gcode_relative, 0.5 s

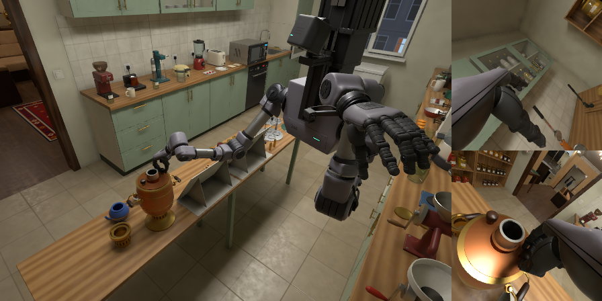R 593 -431 329, 0 0 -100, 52 -85 0, 24, tips 15 31 124, 22 69 126, 5 70 125, -11 40 63, -27 37 57. L 511 433 867, 27 67 -69, -50 -51 -69, 96, tips 15 12 123, 26 -105 124, 5 -106 125, -16 -106 122, -40 -102 103. Base. Camera 923 541 1117, -50 -67 -55, -81 58 4

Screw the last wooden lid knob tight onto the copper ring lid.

T1 G91 G1 X0.5 Y-0.4 Z-0.2 A0.3 B0.1 C-8.9 S2.9
T1 M100 (thumb) 1.9 15.5 -5.2
T1 M100 (index) -1.4 -6.5 -2.0
T1 M100 (middle) 0.0 -8.0 -3.0
T1 M100 (ring) 0.5 0.0 -3.1
T1 M100 (little) -0.4 -0.1 -2.2
